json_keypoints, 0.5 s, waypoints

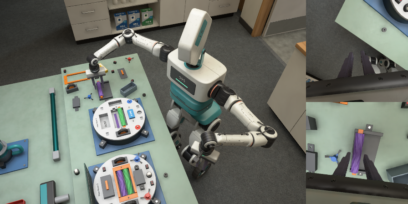R 423 -556 59, 0 0 -100, -92 40 0, 44. L 382 399 208, 0 0 -100, 32 -95 0, 25. Base. Camera 948 705 1440, -41 -50 -77, -77 64 -1
{"right": {"points": [423.2, -556.2, 179.2, 452.0, -568.8, 59.0, 393.4, -543.6, 59.3]}, "left": {"points": [382.0, 398.9, 327.6, 389.1, 377.5, 207.6, 374.5, 420.2, 207.6]}, "base": [0.0, 0.0, 0.000]}

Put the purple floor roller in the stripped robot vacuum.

{"right": {"points": [423.8, -556.1, 160.2, 452.7, -568.7, 40.1, 394.2, -543.5, 40.3]}, "left": {"points": [381.8, 398.9, 327.7, 389.2, 377.4, 207.7, 374.6, 420.1, 207.7]}, "base": [-0.2, 0.0, 0.000]}
